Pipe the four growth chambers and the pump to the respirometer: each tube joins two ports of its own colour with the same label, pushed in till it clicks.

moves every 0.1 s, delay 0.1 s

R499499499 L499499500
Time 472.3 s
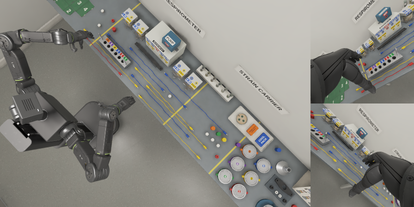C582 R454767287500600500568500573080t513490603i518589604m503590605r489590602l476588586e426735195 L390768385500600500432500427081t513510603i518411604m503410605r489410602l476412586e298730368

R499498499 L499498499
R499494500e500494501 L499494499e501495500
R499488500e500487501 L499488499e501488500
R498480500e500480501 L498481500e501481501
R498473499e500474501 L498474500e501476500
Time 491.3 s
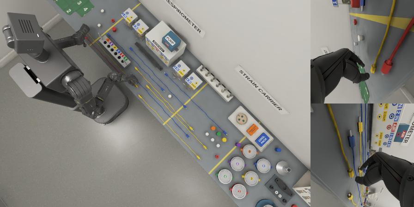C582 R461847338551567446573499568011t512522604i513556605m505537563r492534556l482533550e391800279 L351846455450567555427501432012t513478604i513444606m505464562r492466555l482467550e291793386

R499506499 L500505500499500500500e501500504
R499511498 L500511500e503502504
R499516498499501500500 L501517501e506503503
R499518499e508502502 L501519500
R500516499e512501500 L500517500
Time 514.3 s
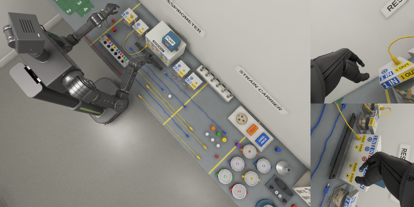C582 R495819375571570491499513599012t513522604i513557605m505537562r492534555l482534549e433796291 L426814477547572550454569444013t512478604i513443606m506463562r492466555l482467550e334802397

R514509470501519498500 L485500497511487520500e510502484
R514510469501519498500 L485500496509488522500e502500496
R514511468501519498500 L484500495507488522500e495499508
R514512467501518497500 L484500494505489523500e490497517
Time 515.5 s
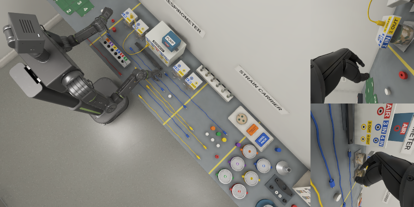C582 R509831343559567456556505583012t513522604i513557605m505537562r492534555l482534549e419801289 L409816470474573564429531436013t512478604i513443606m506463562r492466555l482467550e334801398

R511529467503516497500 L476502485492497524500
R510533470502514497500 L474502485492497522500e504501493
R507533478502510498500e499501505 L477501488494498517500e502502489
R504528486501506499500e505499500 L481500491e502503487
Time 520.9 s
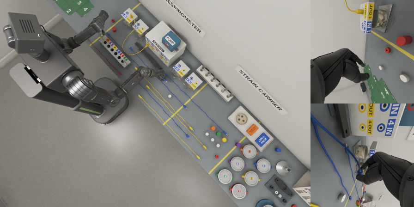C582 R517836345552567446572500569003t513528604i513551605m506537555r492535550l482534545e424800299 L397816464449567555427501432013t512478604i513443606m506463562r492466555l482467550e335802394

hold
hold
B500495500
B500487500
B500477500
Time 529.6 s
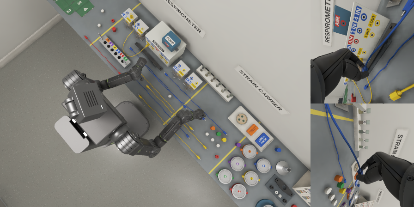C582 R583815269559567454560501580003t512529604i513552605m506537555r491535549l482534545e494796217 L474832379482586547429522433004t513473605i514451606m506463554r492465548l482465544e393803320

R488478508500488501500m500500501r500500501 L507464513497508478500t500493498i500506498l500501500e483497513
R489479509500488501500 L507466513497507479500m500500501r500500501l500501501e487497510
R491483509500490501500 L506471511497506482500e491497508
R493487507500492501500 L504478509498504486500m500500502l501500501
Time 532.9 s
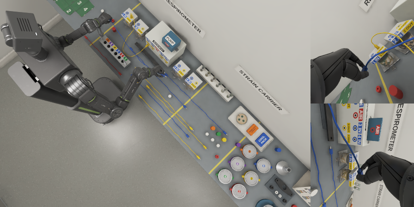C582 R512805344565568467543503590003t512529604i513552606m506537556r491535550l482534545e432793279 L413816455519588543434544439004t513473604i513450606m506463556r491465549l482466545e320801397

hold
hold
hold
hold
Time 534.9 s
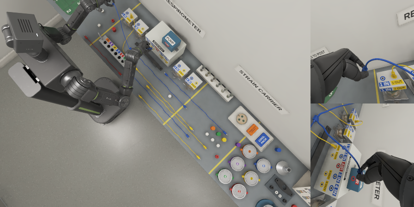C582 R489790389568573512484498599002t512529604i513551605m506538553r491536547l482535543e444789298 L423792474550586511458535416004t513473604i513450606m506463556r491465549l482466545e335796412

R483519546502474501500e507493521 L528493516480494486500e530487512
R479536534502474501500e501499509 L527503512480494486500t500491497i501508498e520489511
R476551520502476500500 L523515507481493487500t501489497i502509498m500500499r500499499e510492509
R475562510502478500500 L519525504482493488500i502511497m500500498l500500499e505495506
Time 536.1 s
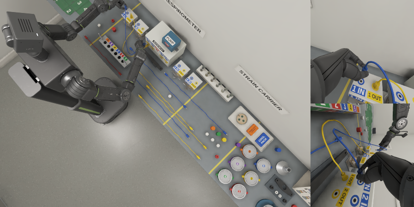C582 R476827411548572550431495572002t512529604i513551605m506538553r492536547l481535543e444789305 L441814480576563483479499402003t513472604i514451606m506463553r492464547l482465543e345792416

Rt501506499i501495499l501500501 Lt501492498i500507498
Rm500499501r500499501 Lt501493498i501506498m500500501r500500501l501501501
Rm500499502r500499502l501499502 Lm500500502
Rt500506498 L499499500i501507498r500501502l500501502
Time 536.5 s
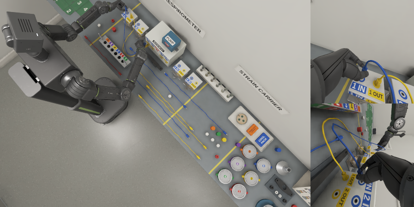C582 R476828412547572551430495572003t513529605i513552606m506538553r492536548l482535543e444789306 L441817480576563483479499402004t513473604i513450606m506463553r492464548l482465543e345793416

Lm499500502
hold
hold
R500500499
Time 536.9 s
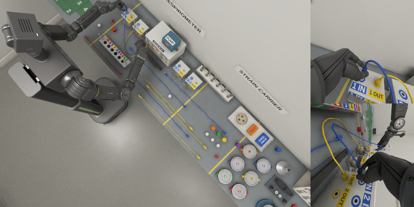C582 R477828412547572551430495572003t512529605i513552606m506537555r492535549l482534545e444789306 L441817480576563483479499402004t513472604i513450606m505463556r492465550l482466545e345793416

hold
hold
R499499499
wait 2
R503498501499501501500 L499504498502500502500
R506498504498501502500 L499509498503501504500e500498504
R507498506 L500511498503501504500e499497506
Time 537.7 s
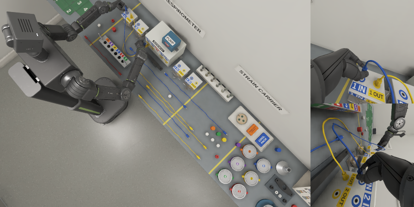C582 R477828412547572551430495572003t512529605i513552606m506537555r492535549l482534545e444789306 L441817480576563483479499402004t513472604i513450606m505463556r492465550l482466545e345793416

R507498506499501501500 L500510499502500503500e498497507
R505499505 L499508499
R504499504 L499505499
L499503499
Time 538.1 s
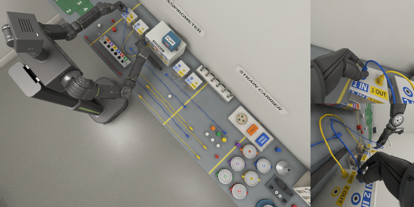C582 R479828413547574549431495573003t512529605i513552606m506537555r492535549l482534545e445788309 L441821480573566485479501402004t513472604i513450606m505463556r492465550l482466545e345792417

hold
hold
R500499500
hold
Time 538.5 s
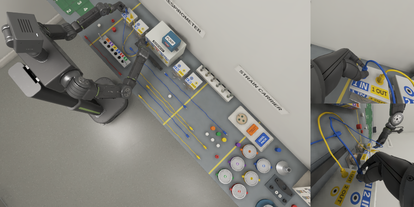C582 R480827414547574549432495573002t513529605i513552606m506537555r492535549l482534545e446788310 L441822480573566485479501402004t513472604i513450606m505463556r492465550l482466545e345792417

Lt500493498
R500499500t501508497i501490497m500500501 Lt500490497i502511497
R502499501t501515495i502484494 L499502499499500501500t501483494i503517494
R504499503500501500500t502522491i504477490m500500499 L500505500498500502500t502476490i505525489m500500499r500499499l501500499
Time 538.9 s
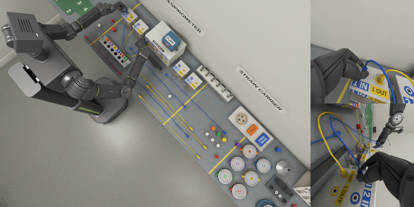C582 R480827414547573549432495573002t513529604i513552606m506537555r492535549l482534545e446788310 L441822480573566485479501402004t513472604i513450606m505463556r492465550l482466545e345792417

R505499504t502521491i504479491r500501499l500501499 L500507500t502477490i504522490m500500498r500499498
R506499505500501501500t502523490i504477490m500500498r500501498 L500508500498501501500t502475489i504525488l500499498
R507499505502500503500t502525488i505475488m500501498l500501499 L500510499499505501500t502473487i505527486m500500498
R507500505506500506500t503528486i506472485l500500499 L499511500499509501500t503472486i506528485r500500499
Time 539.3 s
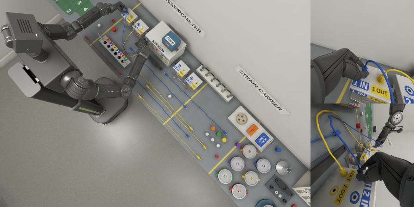C582 R481827415547574549432495573001t513530604i513551605m506537554r492536548l482535544e446787312 L441822480573567484479499402002t514471604i513451606m505463554r492464548l482466544e345791418

R507500504510500509500 L500509501500514501500
R507500503513501511500t502527487 L499508502500517501500t502472486
R507500503511501509500i505473486r500500499 L499508502500514501500
L499507502
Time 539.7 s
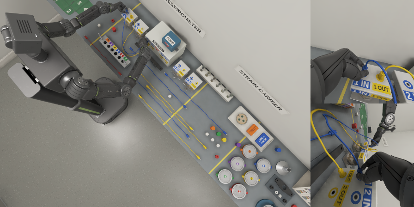C582 R481827416541573555432484572001t515530604i513550605m506538553r492536547l482535543e445787313 L441824480570567476467500405001t514470604i514451606m505463553r492464547l482465543e344788423

R503501501 L500504500
R500501499t499521491i503479491 L501501499t500479491i504523489
R499501498t500507498i501492498 L501499499t500493498i501508498
R498501497t500499500i499500500 L500498499t500501500i500499500
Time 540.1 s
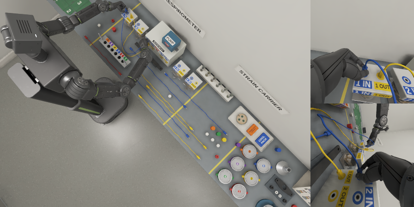C582 R482827416537572559434476571001t515530604i514550605m506538553r492536547l482535543e444788313 L441824480568567471461500408002t515471604i513451606m505463553r492464547l482465543e344786427

Rt500499500i499501500 L500498498t500501500i500499500
Rt500498500i499501500 Lt500501500i500498500
Rt500498500i500501500 Lt500501500i500498500
Rt500494500i500504500m500500501r500500501l500500501 Lt499505499i499494499m500500501r500500501l500500501
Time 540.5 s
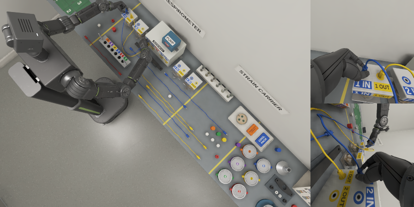C582 R482827415538572559434476571005t515528604i513553606m506538553r492536547l482535543e444789312 L442824480567568470460499408005t515473604i513448606m505463553r492464547l482465543e343786426

Rt499495500i500505499m500501503r500499503l501498502 Lt498506500m500502503r500501504l500500502
Rt499496500i500503499m500500505l500499504 Lt498504500m500501506r500501503l501502504
Rt498498500i499500500m499500505r500499505l500499503 Li500499500m500500504r500501505l501503504
Rm499499504 Lm500500502r500501504l500501504
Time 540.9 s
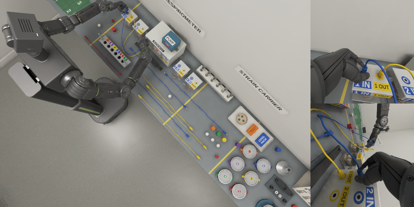C582 R481827415538572559434476571012t514523605i513557605m506538556r492535549l482533545e444789312 L442824480567568470460499408012t514478604i513443605m505464556r492465550l482466545e343786426

Ri500499500l500500501 Li500501500m500500502r500501504l500500503
Rm500500502r500500502l500500501 Lr500500502
Rm500500502 Lm500500502
Rr500500502l501500501 Lm500500502
Rl501500501 Lm500500502
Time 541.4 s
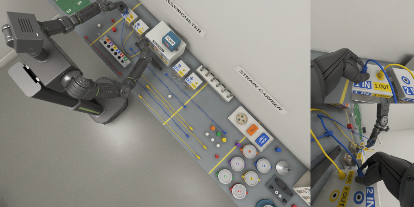C582 R481827415538572559434476571012t513522605i513557605m505537561r492534555l482533548e444789311 L442824480567568470460499408013t513479604i513443605m505464560r492466555l482467550e343786426

Rm500500501r500499501l500500501
Rl500500501 Lm500499501
Rl500500501 Lm500499501
R495500497501500498500m500499501 L499496499500500501500m500499501
R488500493504501495500l500500501 L500492499501500503500
R486500491505501494500 L500488499503501504500
R489499493 L500486499504501505500
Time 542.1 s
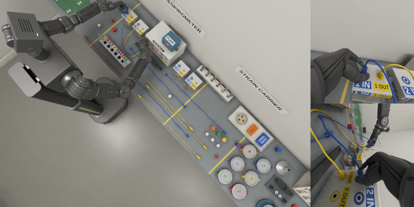C582 R480828415539571559434477571012t513522605i513557605m505536562r492534555l482533549e443790310 L441823480567568470460499408013t513479604i513443605m505463562r492466555l482467550e343786427

L499488499503501505500
R497500498501500499500 L500492500
L500496500501500502500
hold
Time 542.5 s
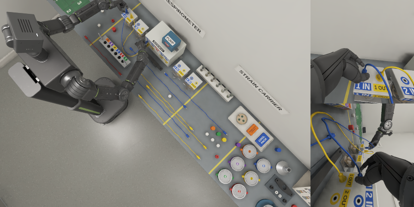C582 R478828413542567561433477571012t513522605i513557605m505536562r492534555l482533550e441792307 L441820480563572472460500409013t513479604i513443605m505463562r492466555l482467550e343785427

Rt500505500i500496500 Lt499496501i500505500
hold
Rt500505500i500496500 Lt499496500i500506500
Rt499505500i500496500 Lt500494500i500506500
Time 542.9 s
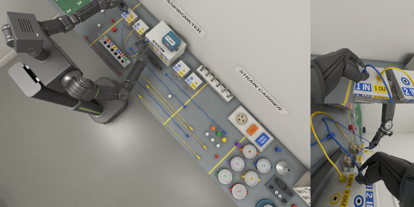C582 R478828413542567562433477571007t513525605i513554605m505536562r492534555l482533550e440792307 L442819480562573472460500408009t513476605i513446606m505463562r492466555l482467550e343785427

Ri500496500 Lt500494500i500506500
Rt500505500i501495500 Lt500495500i501506500
Rt500500499i500495500 Lt500494500i501506500
Rt500499500i500495500 Lt500497499i500503499
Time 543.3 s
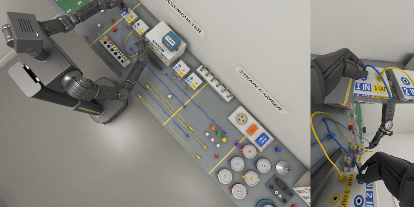C582 R478828413542567562433477571000t513530605i514548605m505536562r492534555l482533550e440792307 L442819480562573472460500409000t512470605i513453606m505463562r492466555l482467550e343785427

Ri501495500 Lt501493498i501508498m500500499
Rt501505499i501496498 Lt501488496i502512496m500500497r500500497l500500498
Rt501506499m500500498r500500498l501500498 Ll501500498
Rt500508498i500496498m500500497 Lm500500497
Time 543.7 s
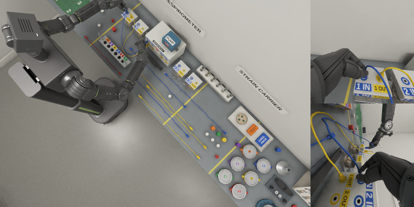C582 R478828413542567562433477571000t513529605i514545605m505536562r492534555l482533550e440792307 L442819480563573472460500409000t513470605i514456606m505463560r492466553l482467549e343785427

R500498500r500500497 L499501499t501487496i502511496m500500497r500500498l501500498
R501498501m500500498l500500498 L498502499r500500498
R503497504m500500498 L498506499m500500497r500500498l500500498
R506497506 L498509499r500500498l500500498
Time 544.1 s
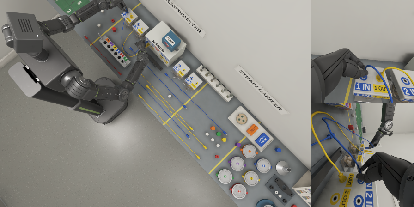C582 R478828413542567562433477571000t513531604i514546605m505536559r492533553l482533548e440792307 L442819480563573472460500409000t513469605i514455606m505463557r492466551l483467547e343785427

R507498507t500507498i501494498m500501498r500501499l500501499 L498511500m500500498r500500498
Rt499508498i501493498 Lm500500498r500499498l500499498
Ri501492497m500500498r500501498l500501498
Rt498510497m500500498 L501509500
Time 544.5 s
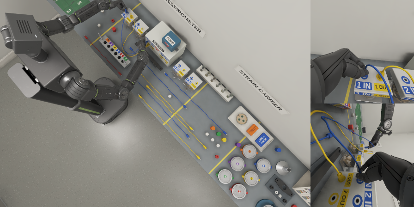C582 R478827414542567562433477571000t515531605i514546605m505537557r492534551l482534546e441791309 L441820480563573473460501408000t515469605i514455606m505463554r492466549l482467544e343785427

Ri501491497m500500498r500500498l500500498 Lm500499499r499499499l500499499
Rm500500498r500500498
Rm500500498l500501499
R505499504 L501509500
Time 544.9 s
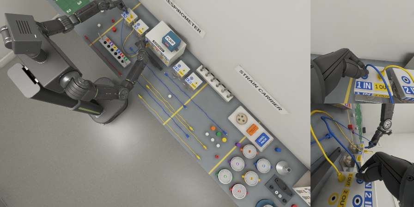C582 R478827414542567562433477571000t516531605i514545605m505537555r492534549l482534544e441791309 L441820480563572473460501408000t515469605i515455606m505462553r491465548l482465543e343785427

R504499503r499501499l500501499 L501512501
R503500502 L502513502
L502514502
hold
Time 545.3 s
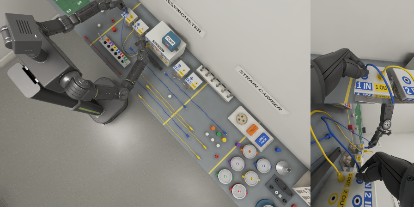C582 R478827414542567562433477571000t515531605i514545605m505537554r491535548l482536543e441791309 L441821481564572473460501408000t516469605i515455606m505462553r491465547l482465543e344785427

R503500503
L501512500
hold
hold
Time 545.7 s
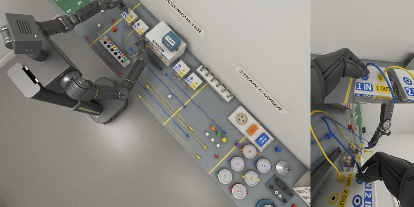C582 R478827414542567562433477571000t515531605i514545605m505537554r491535548l482536543e441791309 L441821481564572473460501408000t517469605i515455606m505462553r491465547l482465543e344785428

hold
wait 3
R507500506 L501504499
R509500508 L500500499
R511500508 L500499500
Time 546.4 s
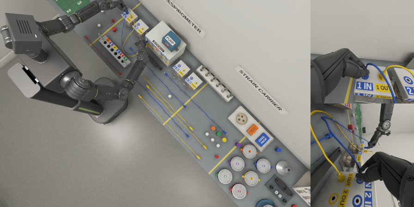C582 R478827414542567562433477571000t515531605i514545605m505537554r491535548l482536543e441791309 L441822481563572473460501409000t516470605i515455606m505462553r491465547l482465543e344785428

R511500508
hold
L501501500
hold
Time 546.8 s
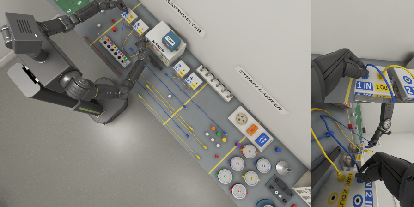C582 R479827415541567562433477570000t516530605i514544605m505537554r491535548l482536543e442791310 L441821481563573472460500409000t515469605i514455606m505462553r491465547l482465543e344785428

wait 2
R507499504
R504499502 L501500499
R500499499m500501499r500501499 L500499498r500499499
R499499498t497507497i501497498m500500501r500500501l500500501 L500498497t499492497i501507497m500501502r500500501l500500501
R498499497t497498499i500505500m500500504r501498503l501498504 Lt498502499i499497499m500500505r500501505l500501503
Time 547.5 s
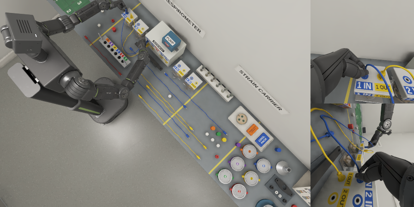C582 R479827415541567561433477571000t516530605i514544605m505538553r491536547l482536543e441791310 L441821481563573472460500408000t514469605i514455606m505462553r491464547l482465543e344785427

R498499497t497493499i499511500m500500506r500497506l501498504 L499497497t499508499i499490499m500502507l501502506
R497498495t497492500i498512500m500500504r500499506l500499503 L498495498t499509499i499489499m500500504r500501506
R493493489500501500500t498493500m500500502 L492490500502500500500t499507500i499491500m500500502l500501503
R490486480499503500500t499497500i499503500m500500502r500501503l500500501 L485484500504501499500i499496500m500500502
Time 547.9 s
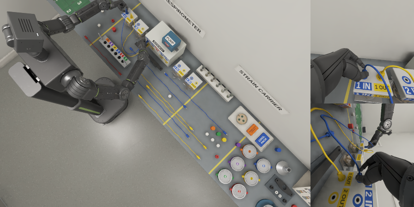C582 R479827414542567562433477571008t513524604i513554605m505538559r492533553l482534547e441791308 L442821480562573472460500409008t513475604i513447605m505464559r491466553l482467548e343786427

R489479469496507501500l500500501 L473480498510502499500t500501500m500500502r500500501l500500501
R491475460494511502500m500500502l500500501 L463480494516503499500i500501500m500500502
R496475457492515503500l500500501 L457483490522504499500i500501500e448508493
R501478458492517503500 L457488486525504500500m500500501e447508489
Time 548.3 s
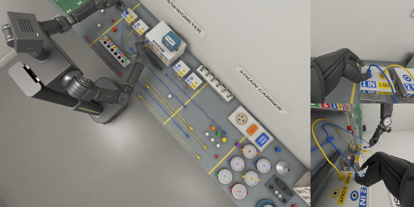C582 R476821404546570555439479577013t512521604i512557605m505537561r492534556l482534548e441791294 L433815480562575480458510410013t513478604i513443605m505463562r491466555l482467550e331788426

R506482461491519503500m500500501 L459493483526504501500e451509484
R509486463491521503500l500500501 L461498481526504503500e456510478
R510490465491522502500 L463501480526503505500e462512472
R510492465491523502500m500499501 L465502478525501506500e467513467
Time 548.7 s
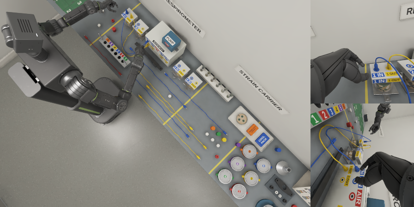C582 R477816393552575541454485587013t512521604i512557605m505537562r492534556l482534549e438792288 L422813477561579496455531416012t513478604i513443605m505464562r491466555l482467550e319790422

R510495464491523501500l501499501 L467504476524499509500
R510497464492524500500 L468505476523498511500
R509500464492524500500 L471506476522496514500
R508503465493525499500 L473507476521495516500
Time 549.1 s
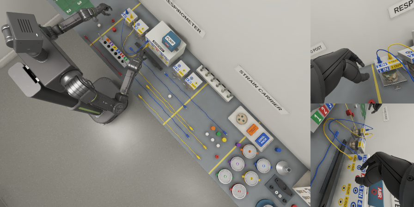C582 R481815382558579520476493597012t512521604i512557605m505536562r492534556l482533550e432795285 L411814471554582517451547427012t513478604i513443605m505464562r491466555l482467550e309795411

R507506465494525498500 L475508476518494518500
R506508465494524497500 L476509476516493520500
R505510466495523497500 L478510477514493520500
R504511468495521497500 L481511479512493520500
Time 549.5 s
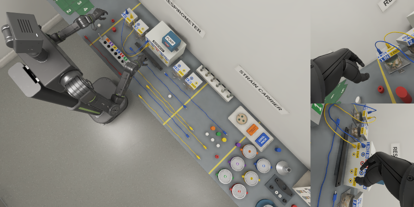C582 R484816369562578497505500600012t512521604i512557605m505536563r492534556l482533550e422798284 L402817463534585539445552435012t513478604i513443605m505464562r491466555l482467550e307799395

R503511474496517498500 L485509483509494517500
R501509481497513498500 L489507488506495513500
R501505489 L493504493
hold
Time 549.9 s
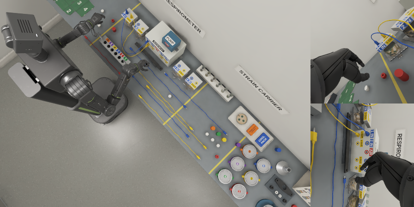C582 R485819361562577484522503598012t512521604i512557605m505536563r492534556l482533550e417800284 L397820459518586549440549436012t513478604i513443605m505464562r491466555l482467550e308800389

hold
L499500499500500501500
R499500499
hold
hold
